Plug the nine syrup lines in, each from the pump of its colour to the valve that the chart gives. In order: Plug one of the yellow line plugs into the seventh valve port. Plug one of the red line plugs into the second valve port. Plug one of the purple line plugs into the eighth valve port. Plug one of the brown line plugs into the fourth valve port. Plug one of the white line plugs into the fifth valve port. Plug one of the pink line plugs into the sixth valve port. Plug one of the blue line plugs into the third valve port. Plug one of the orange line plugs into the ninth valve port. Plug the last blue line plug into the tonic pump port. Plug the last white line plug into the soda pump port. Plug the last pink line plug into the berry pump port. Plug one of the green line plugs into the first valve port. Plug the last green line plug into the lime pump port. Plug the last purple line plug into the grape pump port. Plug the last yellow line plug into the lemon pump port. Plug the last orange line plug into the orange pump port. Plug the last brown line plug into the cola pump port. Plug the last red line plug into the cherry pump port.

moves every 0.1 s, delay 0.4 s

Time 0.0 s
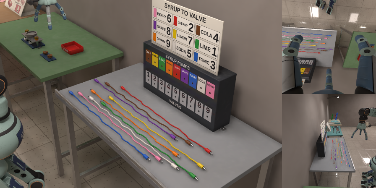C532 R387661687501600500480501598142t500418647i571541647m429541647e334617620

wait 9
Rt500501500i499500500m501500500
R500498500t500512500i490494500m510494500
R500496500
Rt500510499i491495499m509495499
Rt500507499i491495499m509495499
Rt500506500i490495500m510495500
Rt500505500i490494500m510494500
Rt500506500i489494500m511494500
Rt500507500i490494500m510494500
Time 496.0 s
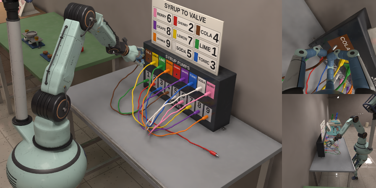C532 R499723705557560556581469450005t500486634i502501625m491511634e437628610

hold
R495498496
R490494493
R487489493500499500500t500509493i503502505m507487491
R485485496499497500500
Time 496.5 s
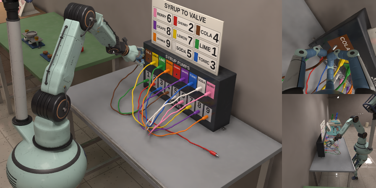C532 R499723705557560556581469450005t500486634i502501625m491511634e437628610

R483484508499492500500
R482488520499487499500
R482507524499486499500
R484525524499486499500t500510492m507486490
R484534523499486499500t500511491i502501504m508485489
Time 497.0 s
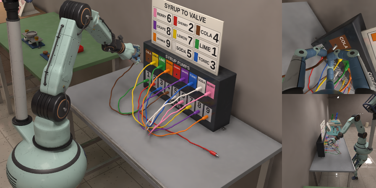C532 R492717704554560559584469455005t500486634i502501625m491511634e433624605

R484536522499487499500t500512491i501500504m509484488
R485535521499487499500t500513490m510483487
R484535521498485499500
R481534517498484500500
R476533511498483500500
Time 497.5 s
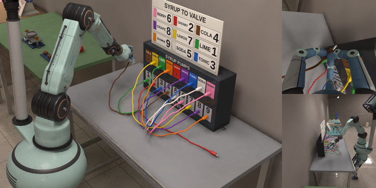C532 R483729717539560569591466478005t500486634i502501625m490510634e436631614

R469527501497482500500
R464522493495482500500
R464517489494482499500i502501505m509483487
R465515487493482499500
R467513487493482499500
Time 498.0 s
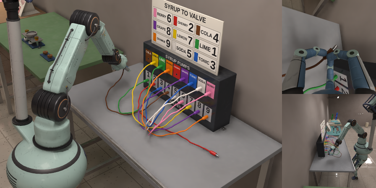C532 R469747724517564575593465508005t500485634i502501625m490510634e440641624

R468513488492482499500
R470511490491483499500i503502505m509482487
R472511490491484498500
R475511491490484497500
R477512492490483497500
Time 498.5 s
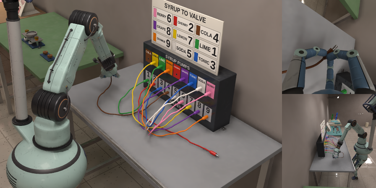C532 R450755717495573568584466543004t500485634i502500625m490510634e438640624

R480514493490483497500t500513489i504502506
R484517494490485496500t500511491i507504508m507486490
R489521496493490497500
R493525497496494498500
R497522499i506503507
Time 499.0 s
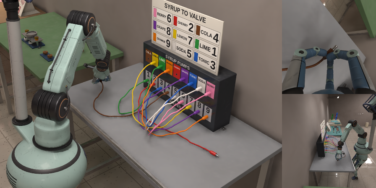C532 R436762712480584550565473571005t500485634i502501625m490510635e435642627

R499517499
R500508499i502501504
Ri501500502
Rt500512490i500499501m512487488
Ri498498501m513487487
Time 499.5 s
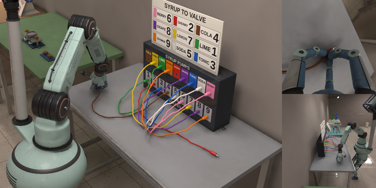C532 R433773711479588542556476579009t500485634i506503629m487509635e435649633

Rt500510492i498498500m511490490
Rt500503497i499499500m504496497
Rt500499500i501501500m499500500
Rt500497500i503502501m497502500
Rt500495500i505503501m495503500
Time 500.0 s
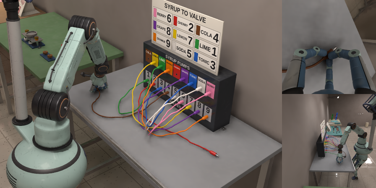C532 R433774710479588542556476579009t500485634i506503628m487509635e435649633

Rt500489500i511506502m491504498
Rt500493499i511506503m494502498
Rt500497499i509505503m497500498
Rt500501499m500499499
hold
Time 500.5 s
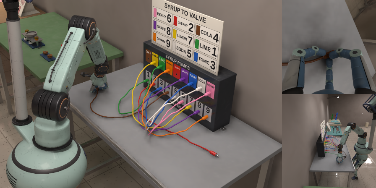C532 R433774710479588542556476579020t500479634i510506629m482512635e435649633

Ri501501501
Rm501500500
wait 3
R500496500
R500492500
R499488500
R500485499
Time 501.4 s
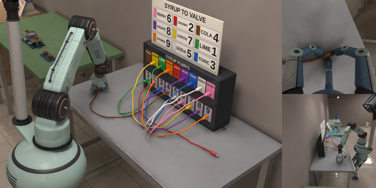C532 R433774710479588542556476579030t500477633i519511632m480512633e435649633

R503477494503500502500
R506473489505500503500
R507486487505500502500
R506503489504500502500
R504511494
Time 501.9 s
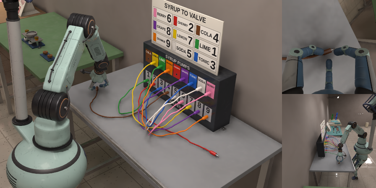C532 R433766709478587543557475579030t500477633i519511632m480512633e435644629

R501510498
hold
hold
R500500500
hold
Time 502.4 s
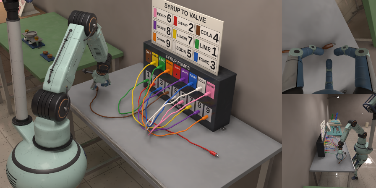C532 R436765705475584548557472577030t500477633i519511632m480512633e437642626

R500501501500501500500
R498504505501508501500
R495507508503515501500
R494509509503518501500
R495509509502518501500
R496510508502516500500
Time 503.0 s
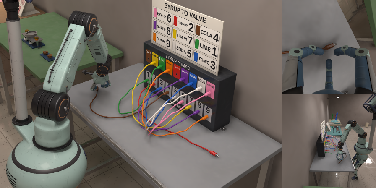C532 R435766706477583550561472574030t500477633i519511632m480512633e437642627

R497510506501513500500
R499508503501507500500
R500507502
R500505501
R500503501
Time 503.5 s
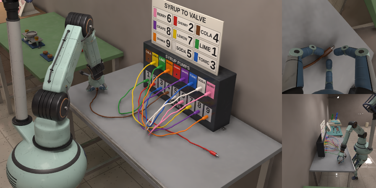C532 R433771711493581558580470551030t500477633i519511632m480512633e432645631

R500502500
hold
hold
R502501501t500505500i496497500m505497500
R503501502500500500500
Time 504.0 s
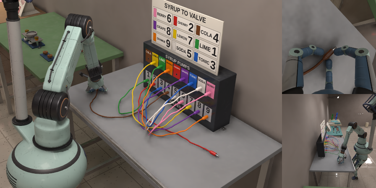C532 R433774711494581559582470550029t500477632i519511632m480512633e431647632

Ri496497500
R501502501t500503500i496498500m505497499
R500502500t500503500i496498500m505497499
R500503500t500501501i496498500m502499500
Rt500499500i498499499m501499499
R500504500t500501498i496498497m504497497
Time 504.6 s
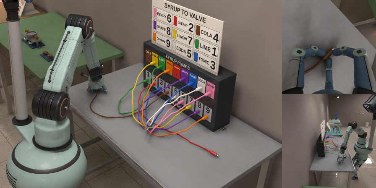C532 R434774712494581559582470550019t500482632i515508633m485509633e432647633

Rt500502498i495497497
hold
hold
R500497499507500501500i497498499
R500490498515500502500m504497497
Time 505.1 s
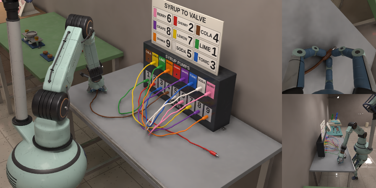C532 R434774712494580559582470549016t500483632i514508632m487508632e432648633

R501485499518500501500t500503499m504496497
R501484499518500501500t500505498i498499500m505495496
R501483499518501502500m506494496
R500481498517502502500t500506497i497499500m507493495
R501475495510508501500
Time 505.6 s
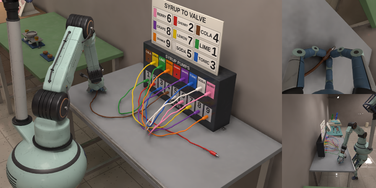C532 R434771712492571570582465545013t500483632i510506630m488508632e434647632

R503470492503515501500t500507496i497498498m508492493
R505469488499517502500t500507495i496498497m509491492
R508470484498518502500t500508495
R512468482497518502500t500509494i496498498m510490490
R515468481497518503500m511489490
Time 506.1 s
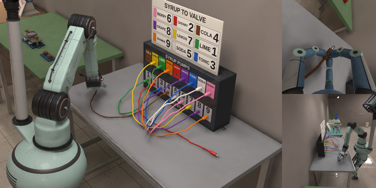C532 R435759710499552586586457527012t500484632i509505631m488508633e432642628

R520468482497518503500t500510493m511488489
R524466485497518503500i496498499
R528466488497517504500
R531467492497517504500
R534469496497516504500m511487488
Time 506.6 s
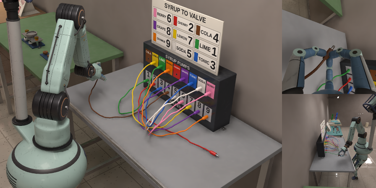C532 R442742701524555580592461499011t500484632i508504629m488508633e425627613

R537470500498515504500i497499500
R537472502498513504500
R539474504498513504500t500509493i500501502m509488489
R541477506498513504500t500508494i502501503m508489491
R543484507499513504500
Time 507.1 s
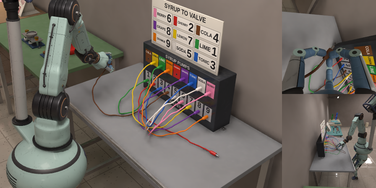C532 R460724696543561566590467472011t500484633i508504629m488508633e424618599

R541499507499512503500t500509494
R539512507499510503500i500501501
R529520506499506502500t500509493i499500500m509489490
R518521504t500510493i498499499m510488490
R512517505t500511492i496498498m511487488
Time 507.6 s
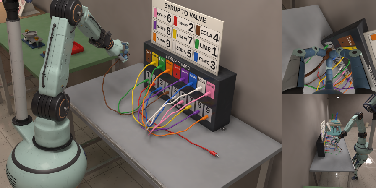C532 R483713698553567553583472452012t500483633i509505632m488508633e429620600

R510511507t500508494i499500500m508489491
R509507507m507489492
R508503505
R506501504t500509494m508489492
R505500504
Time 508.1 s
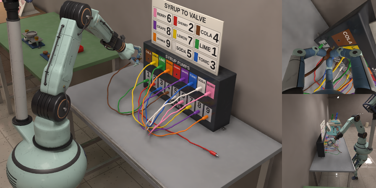C532 R495723701555569548580473446012t500484632i510505632m488508633e435626609

R504500504
R503500503
hold
hold
hold
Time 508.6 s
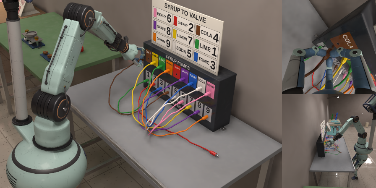C532 R499724704555569548580473446012t500483632i510505632m488508633e437629611

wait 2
R503500500
R505500500500501499500
R506501500
R506501500501501500500
R505501500501501500500
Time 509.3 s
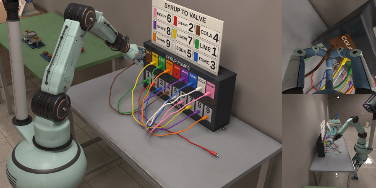C532 R500724705555569548580473446012t500483632i510505632m488508633e437629611

R504501501
R503501501
R503501501
R503501502
R503500502
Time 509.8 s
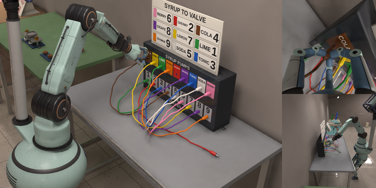C532 R503725705556568547579473445012t500483632i510505632m488508633e438630612

hold
R501500501
hold
hold
hold
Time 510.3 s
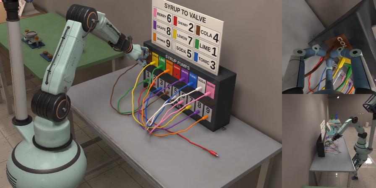C532 R504725705556568547579473444012t500484632i510505632m488508633e439631612

R501500501500500499500
R502500502501500498500
R503500502502501497500i500499500m509489490
R504500502502501496500t500510493i499498499m510488489
R505500503503501496500i497498498m511487488
R504500503503501496500m511487489
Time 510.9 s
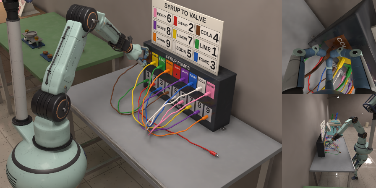C532 R504725706557567548578472444012t500483632i509505632m487508633e439631613

hold
Ri498499499
R502500501
hold
Rt500508494i499500500m508490492
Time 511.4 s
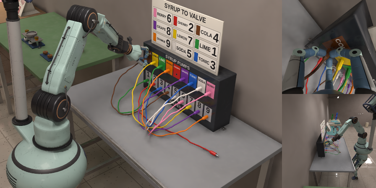C532 R505725707562561550576470442012t500483632i509504631m487508633e439632614

R500500500t500503498m503496498
R498500500t500499500i501501500m499500500
R498500500500499500500t500497500i503502500m497502500
R499501500500499499500t500494500i505503500m495503500
R499502499502500494500t500492500i510506501m493503500
R499503499505500489500t500497500
R499503499506499486500m497501500
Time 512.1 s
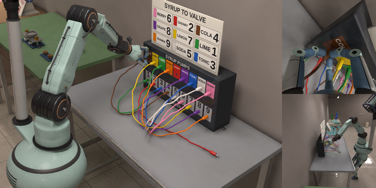C532 R505724707562561550576470443014t500482632i509505631m487509633e439631614

R500503500506499486500
R500504500506499486500
R500503500506499485500
R499503499506499485500
R499503499506499486500i500501500
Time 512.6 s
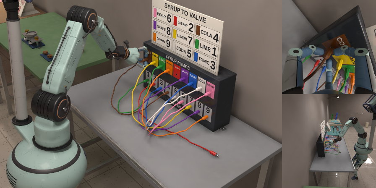C532 R505725707571544555570461441029t500477632i519511632m480512633e439634617

hold
R500501500501500497500
hold
hold
R501499499t500505500i496497500m505497500
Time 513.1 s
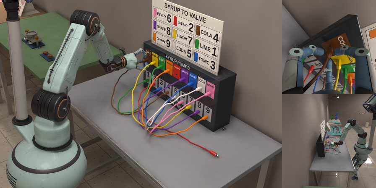C532 R504726707577521560562451438030t500477632i519511632m480512633e440640623

hold
hold
Rt500503500i496498500m505497499
Rt500503500i496498500m505497500
Rt500499500i496498500
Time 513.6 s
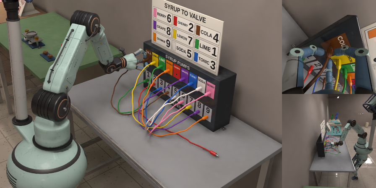C532 R504726706577520560561451438023t500481632i517510632m483510633e440640623

Ri496498500m504497500
Ri501500500m505497500
R502500501t500505498i495497497m505497496
R503500502t500509496i490495493m509495492
R503500503i490494493
